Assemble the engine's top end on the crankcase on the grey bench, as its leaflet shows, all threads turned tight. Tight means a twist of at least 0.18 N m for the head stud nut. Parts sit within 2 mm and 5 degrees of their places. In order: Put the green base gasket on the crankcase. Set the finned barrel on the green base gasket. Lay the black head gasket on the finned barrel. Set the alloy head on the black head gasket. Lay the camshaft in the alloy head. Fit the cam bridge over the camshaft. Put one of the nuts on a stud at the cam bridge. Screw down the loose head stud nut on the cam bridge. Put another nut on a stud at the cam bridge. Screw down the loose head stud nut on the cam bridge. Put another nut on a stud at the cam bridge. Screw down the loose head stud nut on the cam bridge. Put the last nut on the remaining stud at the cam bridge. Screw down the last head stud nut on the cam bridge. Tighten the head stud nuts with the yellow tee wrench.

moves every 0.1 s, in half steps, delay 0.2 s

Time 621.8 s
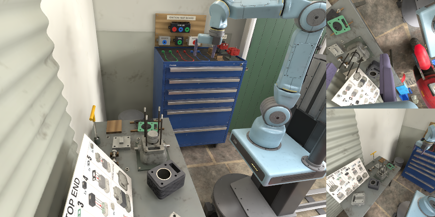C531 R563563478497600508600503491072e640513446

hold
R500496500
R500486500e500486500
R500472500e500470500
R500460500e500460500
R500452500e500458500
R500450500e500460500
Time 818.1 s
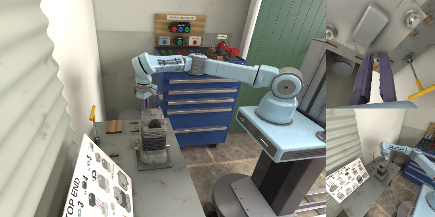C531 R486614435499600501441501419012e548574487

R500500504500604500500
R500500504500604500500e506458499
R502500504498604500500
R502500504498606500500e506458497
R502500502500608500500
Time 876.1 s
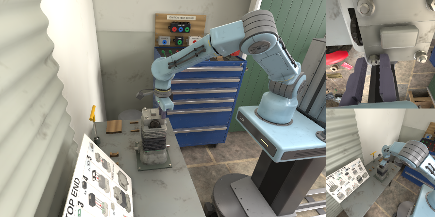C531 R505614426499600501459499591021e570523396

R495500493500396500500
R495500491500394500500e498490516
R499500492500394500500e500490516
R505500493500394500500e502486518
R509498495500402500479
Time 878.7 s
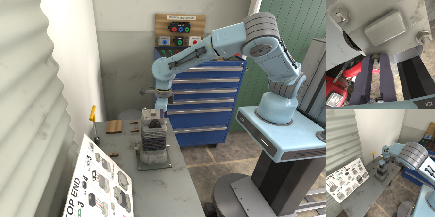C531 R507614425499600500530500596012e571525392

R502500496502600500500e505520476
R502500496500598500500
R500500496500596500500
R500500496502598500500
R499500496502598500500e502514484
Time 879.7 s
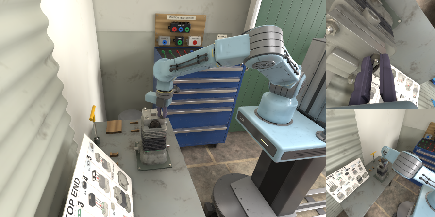C531 R507614423499600500583501444012e572531385

R496500500500596500500
R496500500500596498500e497520490
R496500501500598498500
R496500501500574500510
R498500502500536500509
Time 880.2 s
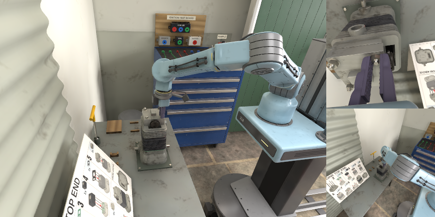C531 R506614422499600500507500400012e572535383

hold
hold
R502500500500476500500
R506500497502438500500
R509500495502412500500e507498493
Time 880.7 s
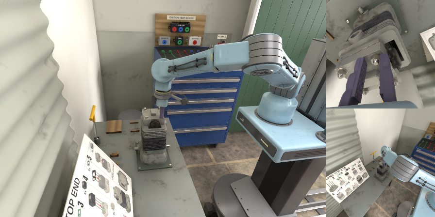C531 R506614422499600500498500400021e572535383

R508500497500406500500e504498497
R508502503500406500500e502496500
R507500505500404500500
R505500505500404500500e499472522
R503500506500402500500e496448546
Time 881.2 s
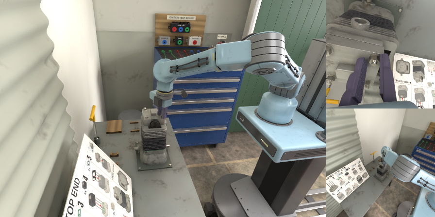C531 R508614422499600500575501434021e573533383

R503498508500402500500e496452546
R501498508500404500500
R499500506500402500500
R497500510500402500500
R497500508500402500500
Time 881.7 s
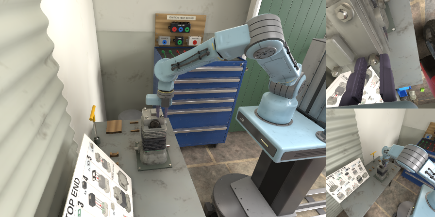C531 R509614424499600500599501511021e572525391

R495500507500398500500
R495498507500398500500
R493500505498396500500
R492500503498394500500
R492500503500394500500
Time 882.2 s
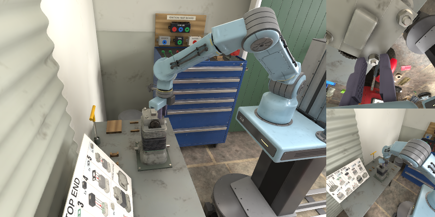C531 R507614426499600501549500587021e571521396

R492500499500394500500
R490500497500392500500
R493500495500390500500
R497500492500392500479
R501500492500424500500
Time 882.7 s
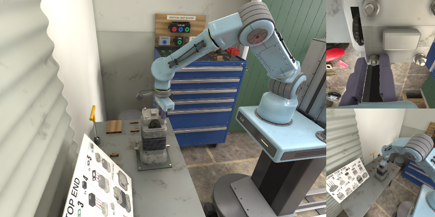C531 R505614426499600501442499582021e569517405

R500498496500468500500
hold
hold
hold
hold
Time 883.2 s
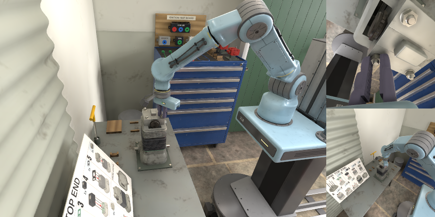C531 R505614425499600501418499557012e569516407

hold
R502500502498544500500
R504500502498588500500
R504500502500604500500
R506500503500606500500
R506500501500606500500
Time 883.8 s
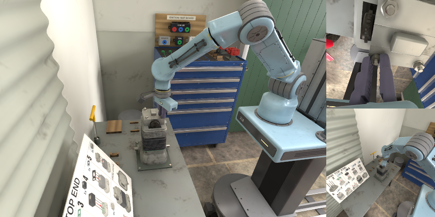C531 R505614425499600500449499586012e569517405

R506500501500606500500
R504500499500604500500
R504500499500604500500
R504500497500602500500
R502500496502598500500
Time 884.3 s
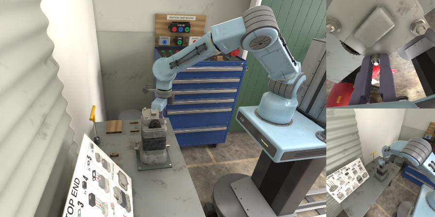C531 R507614425499600500554501584012e571521397

R502500496502602500500
R500500496500602500500e503522472
R500500496500600500500
R499500496500598500500
R499500496500596500500
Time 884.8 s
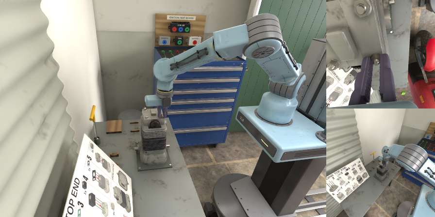C531 R508614424499600500600501505012e572526390

R497500496502598500500
R497500496502582500500
R496500498500546500500
hold
R498500502500502500500
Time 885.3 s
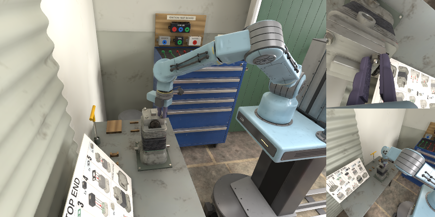C531 R507614422499600500579501438014e572528388

hold
hold
R498500502500500500510
R498500502500500500509
hold
hold
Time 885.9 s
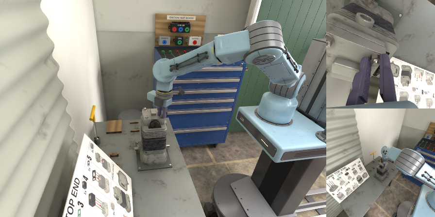C531 R507614422500600500577500436023e572528388

R500500502
R502500500
R502492498
R502468498
R502442498e520474500
R502422500
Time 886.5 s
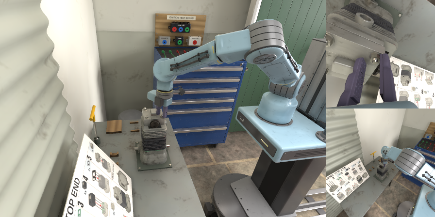C531 R508611422499600500577500436023e574526388

R500420500
R500434502
R500456500
R500480498
hold
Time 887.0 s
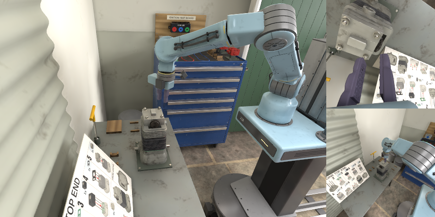C531 R508593422499600500577501436023e579517390

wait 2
R498502500
R494502497498500502500
R491504495495500505500
R485506490493500507500
R478508485493498509500
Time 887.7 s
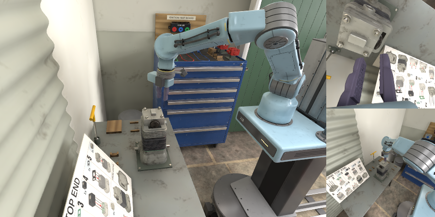C531 R507592422498600499577501436023e579517391

R470508482491498511500
R466510480488500513500
R460510477484500514500
R453508476484500518500e483510508
R449508474481500520500e483512508
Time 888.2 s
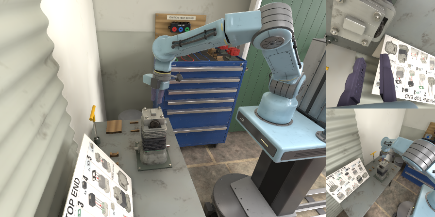C531 R501594418490599491577502437023e577518392

R445506473481502522500
R439502474479504526500
R435500474478506528500
R430498475478508528500
R430494481478510530500
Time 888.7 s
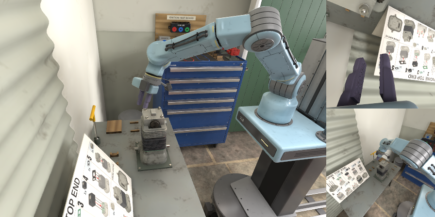C531 R484596410468591473576507435023e571521397

R427490487476512531500
R426486493476516531500
R425482501478520530500
R426480509478522530500e476512529
R427482517478526528500e476510535
